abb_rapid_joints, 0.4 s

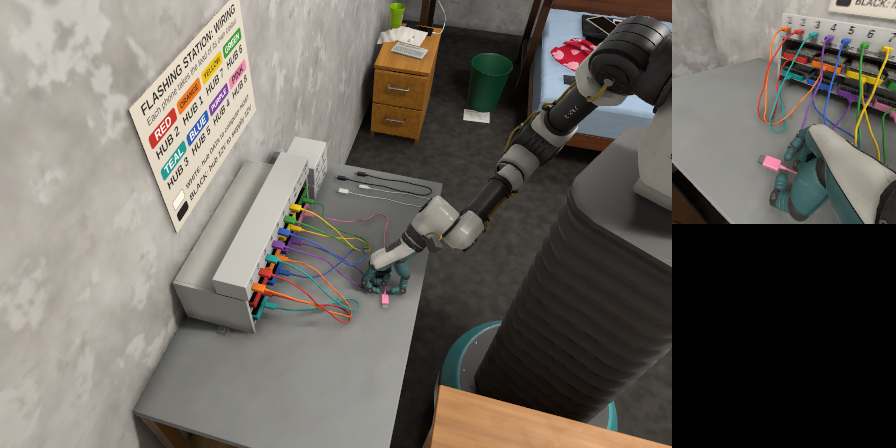R joints -22 21 100 -3 -36 73, 369 -354 796, 34 32 -88, 69 -72 0, 10, tips 18 29 106, 18 65 107, 6 43 74, -10 40 66, -21 39 60. Torso joints 438. Base. Camera 874 10 1768, -45 -47 -76, -72 69 0
MoveAbsJ [-21.8,20.9,99.9,-2.6,-35.7,72.7], vmax, fine, tool0;
g_MoveTo 10.3;
Set_thumb [18.0,29.0,105.9];
Set_index [17.6,65.2,107.3];
Set_middle [6.1,43.4,73.8];
Set_ring [-9.8,40.0,66.3];
Set_little [-21.1,38.9,59.8];
Set_torso [438.1];
Set_base [0.0,0.0,0.0];

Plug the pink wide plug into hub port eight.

MoveAbsJ [-21.7,20.8,99.3,-2.6,-35.4,72.6], vmax, fine, tool0;
g_MoveTo 2.7;
Set_thumb [17.0,33.0,106.8];
Set_index [18.7,58.6,107.8];
Set_middle [6.1,43.3,74.0];
Set_ring [-9.9,40.1,66.2];
Set_little [-21.2,39.3,59.5];
